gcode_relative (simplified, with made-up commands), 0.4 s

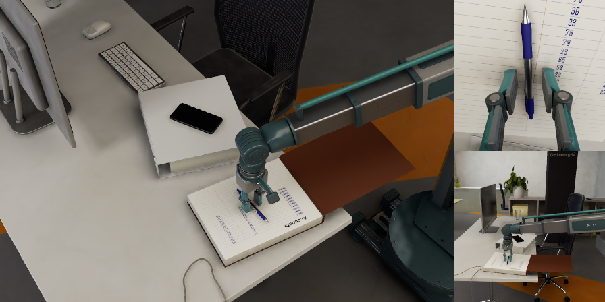R 731 -226 788, 0 0 -100, 100 -1 0, 28. Base. Camera 1345 568 2112, -38 -55 -74, -81 59 -3

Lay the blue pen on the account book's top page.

G91 G1 X-0.1 Y4.1 Z29.4 A0.0 B0.0 C0.0 S28.5
